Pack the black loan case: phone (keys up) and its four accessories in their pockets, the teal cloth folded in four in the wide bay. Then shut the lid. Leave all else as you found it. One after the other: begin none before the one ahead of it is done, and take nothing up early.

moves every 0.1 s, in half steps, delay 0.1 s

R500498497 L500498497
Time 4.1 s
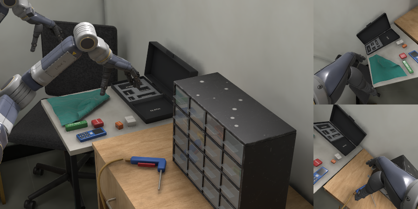C530 R468700622500600500581500559096t515488623i521606624m504606625r487607622l472604602e389696604 L396692695500600500419500441096t515512623i521394624m504394625r487393622l472396602e321695689

hold
R499500496 Li501500500r500511501l500502501
Li502500500m501500500r500542494l502524507
L498498497i502500500m502500500r502563467l506554496
Lr503549448l507560468
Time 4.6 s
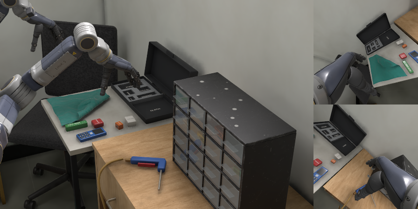C530 R468700622500600500581500559096t515488623i521606624m504606625r487607622l472604602e390696604 L396692695500600500419500441096t515512623i523395624m505394625r487425619l473413608e321695689

Ll504536455
Ll501509466
Ll500499487
Lr500499495l501500495
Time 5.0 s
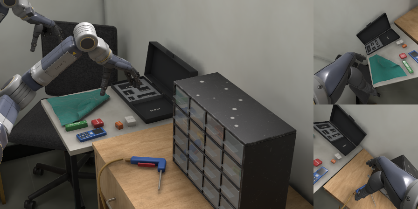C530 R468700622500600500581500559096t515488623i521606624m504606625r487607622l472604602e390696604 L396692695500600500419500441096t515512623i523394624m506394625r490461571l478462564e321695689

R499494498 L499494496l501500497
R499484498e502486499 L499486496e503486500
R499472496e502472499 L500472497e501474502
R499462496e502462499 L500460497e501462502
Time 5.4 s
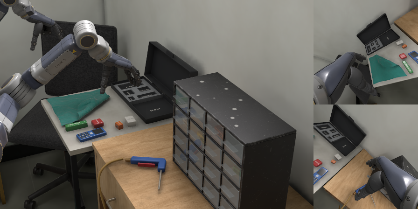C530 R468698622500600500581500559096t515488623i521606624m504606625r487607622l472604602e390695604 L396690695500600500419500441096t515512623i523394624m506394625r490460566l479461560e321694689

R499452496e504456499 L499450496e503454500
R500446497e504450499 L499444496e504450499
R500448497e504452499 L498448497e504452499
R499452498e503456500 L499452498e502454499
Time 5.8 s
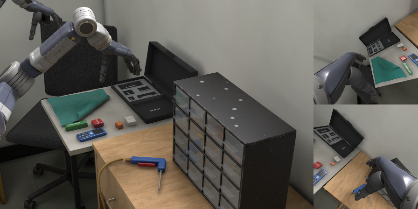C530 R468686622500600500581500559096t515488623i521606624m504606625r487607622l472604602e390683604 L396678695500600500419500441096t515512623i523394624m506394625r490460566l479461560e321682689

R498456497e502458499 L499456498e503456500
R499458496e502458499 L500458497e503458500
R499460496e502460499 L499458496e503460500
R500460497e503462500 L499458496e503462500
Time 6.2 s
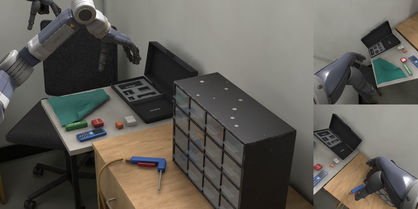C530 R468678622500600500581500559096t515488623i521606624m504606625r487607622l472604602e390675604 L396670695500600500419500441096t515512623i523394624m506394625r490460566l479461560e321674689

R500460497e503460500 L499458496e500462500
R499458496e502458499 L500458497e500460500
R498462497e500464500 L499464498e500464500
R498464497e503466500 L498464497e501466502
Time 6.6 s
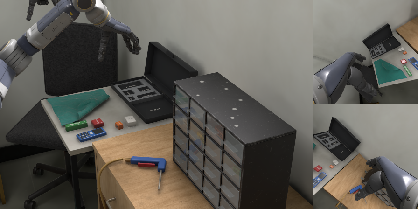C530 R468669622500600500581500559096t515488623i521606624m504606625r487607622l472604602e390667604 L396661695500600500419500441096t515512623i523394624m506394625r490460566l479461560e321665689

R500468497e500466500 L499468496e498468501
R500478497e498474501 L499476496e498476501
hold
hold
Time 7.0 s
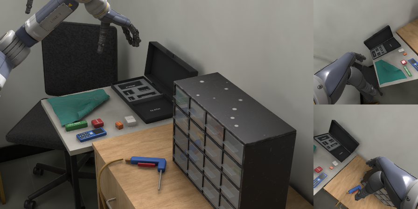C530 R468663622500600500581500559096t515488623i521606624m504606625r487607622l472604602e389659604 L396655695500600500419500441096t515512623i523394624m506394625r490460566l479461560e321658689

L500500497
hold
hold
hold
R501496494502500499500
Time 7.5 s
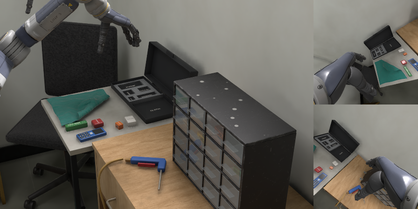C530 R468663622500600500581500559096t515488623i521606624m504606625r487607622l472604602e389659604 L396655695500600500419500441096t515512623i523394624m506394625r490460566l479461560e321659689

R507494493
R516488489502500496500e520508498
R527484486504498492500e534510496
R533480482505498489500e540512494
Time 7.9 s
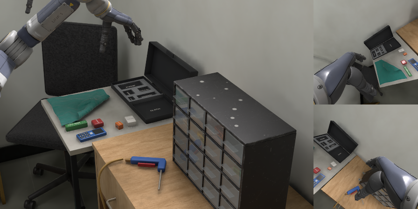C530 R472661621503600501580497560096t515488623i521606624m504606625r487607622l472604602e393660604 L396655695500600500419500441096t515512623i523394624m506394625r490460566l479461560e321659689

R538474478505498489500e548512491
R543470475505498487500e555512488
R549468468506496484500e562514484
R553468463503496481500e570518478
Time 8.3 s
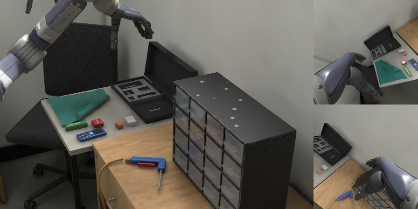C530 R480656617512599505579488561096t515488623i521606624m504606625r487607622l472604602e401662602 L396655695500600500419500441096t515512623i523394624m506394625r490460566l479461560e321659689

R554468458501494480500e579524470
R556468454498492480500e581522463
R556470451497490478500e581520456 Le504500499
R554474448493490480500e583524444
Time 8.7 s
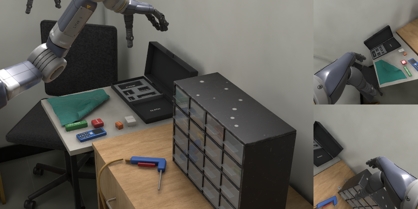C530 R493649608527596505573477565096t515488623i521606624m504606625r487607622l472604602e417667596 L396655695500600500419500441096t515512623i523394624m506394625r490460566l479461560e321659689

R552482445491488480500e585528433
R550490439487486482500e579524428
R546500436484484484500e575526419
R545510435481484487500e571526409
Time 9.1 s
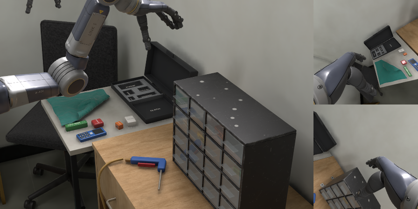C530 R506646594541591498561474575096t515488623i521606624m504606625r487607622l472604602e439673577 L396655695500600500419500441096t515512623i523394624m506394625r490460566l479461560e321659689

R540522431479482490500e566526398
R535534427479480495500e555530393
R530544421478480500500e545524390
R523552418479482505500e535524386
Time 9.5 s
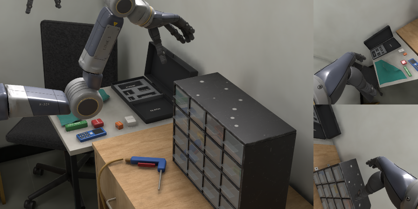C530 R514652581546588490550483585096t515488623i521606624m504606625r487607622l472604602e449678560 L396655695500600500419500441096t515512623i523394624m506394625r490460566l479461560e321659689

R517560415481482508500e525522382
R509568411483480514500e513524382
R502574408485480517500e503520386
R494574407489482520500e493520393
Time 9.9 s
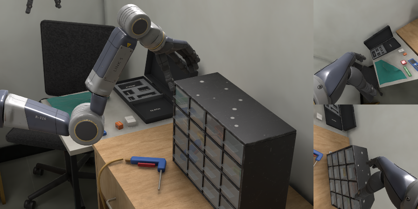C530 R517668559539590483536502593096t515488623i521606624m504606625r487607622l472604602e454684528 L397655694500600500419500441096t515512623i523394624m506394625r490460566l479461560e321659689

R485574408493484522500e484520397
R475572412497484524500e476518400
R469570414500486524500e470518409
R466564419503488522500e467516418
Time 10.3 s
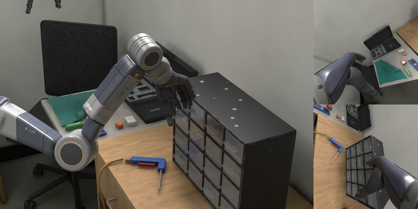C530 R512684540526595483524511597096t515488623i521606624m504606625r487607622l472604602e449689506 L397655694500600500419500441096t515512623i523394624m506394625r490460566l479461560e321659689

R461558427506488523500e463514426
R459552434508490521500e463510433
R459544441508492519500e463510443
R460538450510494518500e465510454
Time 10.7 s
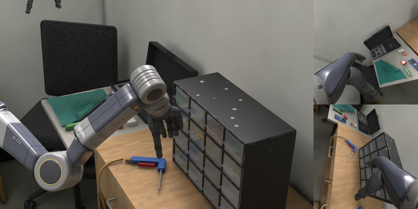C530 R504695527513599489515509598096t515488623i521606624m504606625r487607622l472604602e442691494 L397655694500600500419500441096t515512623i523394624m506394625r490460566l479461560e321659689

R463532457510496515500e467510460
R468526464511496512500e472508466
R472518471508496509500e477504474
R477514477507498507500e482502481
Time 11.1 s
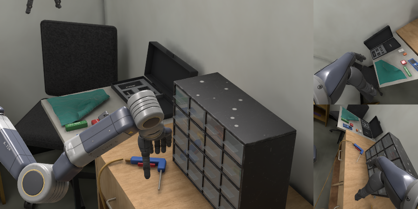C530 R496703517503600498511502599096t515488623i521606624m504606625r487607622l472604602e434694483 L397655694500600500419500441096t515512623i523394624m506394625r490460566l479461560e321659689

R484510484e486504488
R490504492502500503500e494502495
hold
R497498500
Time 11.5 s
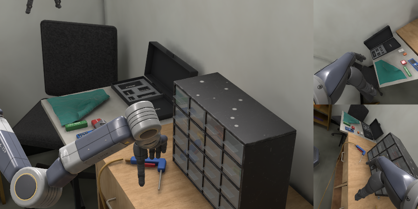C530 R493704515500600500510500599096t515488623i521606624m504606625r487607622l472604602e431695481 L397655694500600500419500441096t515512623i523394624m506394625r490460566l479461560e321659689

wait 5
R496496501
hold
hold
hold
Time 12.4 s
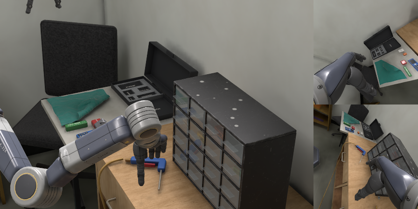C530 R493704515500600500510500599096t515488623i521606624m504606625r487607622l472604602e431694481 L397655694500600500419500441096t515512623i523394624m506394625r490460566l479461560e321659689

L501506487500504500500t500492501i500511501m500508500e490496500
L508516473500508500500t500488501i500515501m500512500e484490499
L516530453500514500500t500487501i501513500m500512500e484492499
L524542432500520500500t500488500i501511500m500512500e496504501
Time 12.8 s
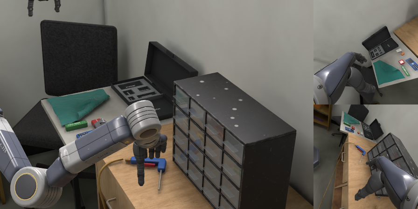C530 R493704515500600500510500599096t515488623i521606624m504606625r487607622l472604602e431695481 L398658690500600500417500444082t515502624i523408625m506404625r490460566l479461560e319658689

L527552420500522500500t500489500i500505500m500511500e514520502
L531556415499524498500t500495500i500505500m500505500e524530503
L533556414499526498500t500499500i500501500m501500500
L531554415500526500500t500493500i500504500m500503500r500500499l500499499
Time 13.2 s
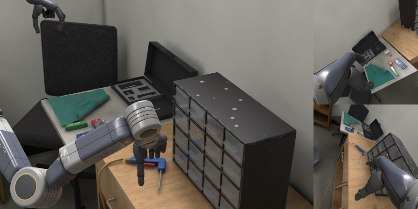C530 R493704515500600500510500599096t515488623i521606624m504606625r487607622l472604602e432695481 L406671670500600500408500462062t515492624i524416625m506414625r490460566l479461560e322663689

R497498500 L530554413500526500500t500498500i500501500m500503500r499500500
L530556413499524498500t500493500i500504500m500504500r500500499e540526499
L530556413499524498500t500502500i500499500m500501500r500500501l500500501
L530554413499526498500
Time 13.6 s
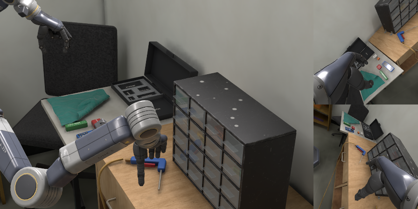C530 R493704515500600500510500599096t515488623i521606624m504606625r487607622l472604602e431695481 L413683651500600500402500480054t515487625i524419625m506417625r490460566l479461559e332668689

L531554415499526498500m500499500
L529556416500524500500e558538482
L529556416500524500500e558536479
L530554413499526498500e556530476
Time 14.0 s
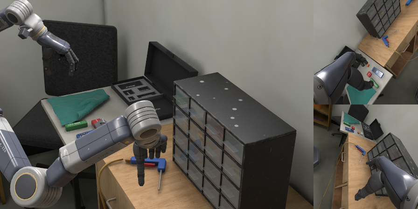C530 R493704515500600500510500599096t515488623i521606624m504606625r487607622l472604602e431694481 L419694635500600500400500497058t515490624i524417625m506417625r490460567l479461560e341674686

L531554415499526498500e555528474
L531554415500526500500e555526471
L529556416500524500500e555526467
L529554416499524498500e551524465
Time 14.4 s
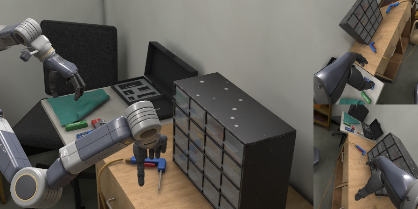C530 R493704515500600500510500599096t515488623i521606624m504606625r487607622l472604602e431695481 L426707616499600500401499517058t515490624i524417625m506417625r490460567l479461560e353680680

L528556415499526498500e550526460
L531556415499526498500e549524458
L531554415499524498500
L529554416500524497500
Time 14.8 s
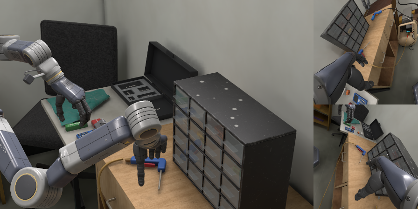C530 R493704515500600500510500599096t515488623i521606624m504606625r487607622l472604602e431695481 L434721594500600500407500537058t515490624i524417625m506417625r490460567l479461560e368686669

L527552420500524497500
L526546428499522498500
L519534447499516498500
L512522468499510498500e517504476
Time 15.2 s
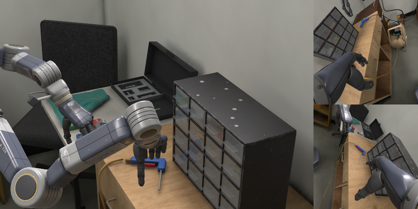C530 R493704515500600500510500599096t515488623i521606624m504606625r487607622l472604602e431695481 L440730580500600500414500551058t515490624i524417625m506417625r490460567l479461560e374690660

L504508485
hold
hold
hold
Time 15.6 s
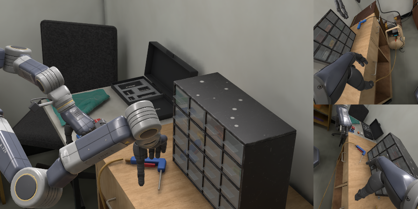C530 R493704515500600500510500599096t515488623i521606624m504606625r487607622l472604602e431695481 L441732577501600500415500553058t515490624i524417625m506417625r490460567l479461560e376690657

L496498501500500500500
hold
B501502499
L498500501 B503507496
B507515491
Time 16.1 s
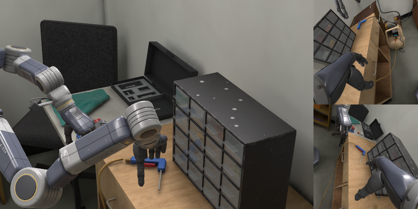C530 R493704515500600500511500599096t515488623i521606624m504606625r487607622l472604602e431695481 L441732577500600500415500553058t515490624i524417625m506417625r490460567l479461560e376691657

B511523487
B515531483
B518538479
B521544475
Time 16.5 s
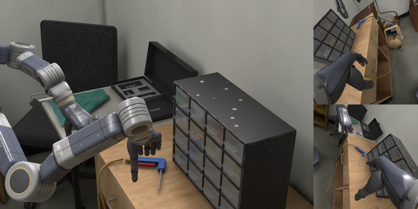C530 R489704520500600500515500599096t515488623i521606624m504606625r487607622l472604602e426695488 L439732585500600500418500557058t515490624i524417625m506417625r490460567l479461560e378691666

L497498500 B524548472
B527553469
B528557467
B529559466
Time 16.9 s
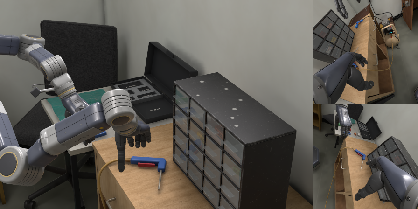C530 R481704531500600500524500597096t515488623i521606624m504606625r487607622l472604602e416695504 L437732599500600500423500564058t515490624i524417625m506417625r490460567l479461560e383691685

B531561465
B532562464
B531562464
B530561465
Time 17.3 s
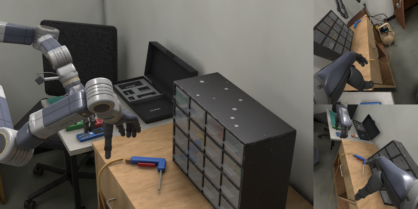C530 R472704545500600500534500594096t515488623i521606624m504606625r487607622l472604602e405695525 L437732618500600500431500572058t515490624i524417625m506417625r490460567l479461560e392691708

B529558466
B527555468
B525551470
B523546473
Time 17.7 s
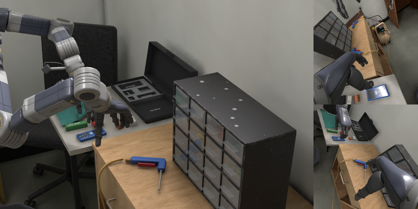C530 R466704559500600500543500590096t515488623i521606624m504606625r487607622l472604602e397695546 L438732635500600500438500579058t515490624i524417625m506417625r490460567l479461560e403691729

B520540476
B516534480
B513528485
B509520489
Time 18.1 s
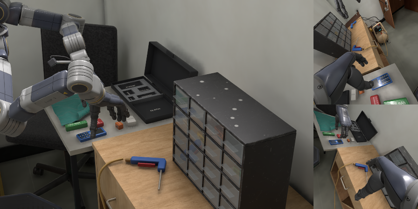C530 R462704569500600500550500587096t515488623i521606624m504606625r487607622l472604602e392695561 L439732646500600500444500583058t515490624i524417625m506417625r490460567l479461560e412691744

B506512493
hold
hold
hold
